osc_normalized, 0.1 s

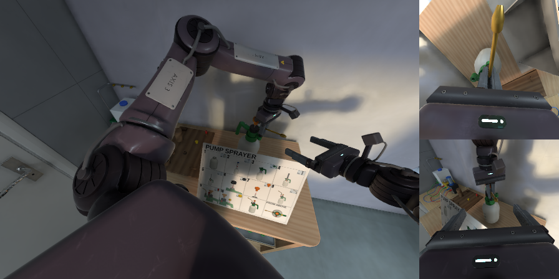R 537 74 347, 25 89 -37, 96 -27 0, 110. L 590 238 260, 0 -1 -100, -100 7 0, 6. Base. Head 48 48. Camera 109 59 712, 44 50 -75, 75 -67 0

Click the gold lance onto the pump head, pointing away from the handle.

[0.000, 0.000, 0.000, 0.000, 0.000, 0.000, -1.00, 0.001, 0.000, 0.003, 0.000, 0.000, 0.000, 0.53, 0.000, 0.000, 0.000, 0.000, 0.000]
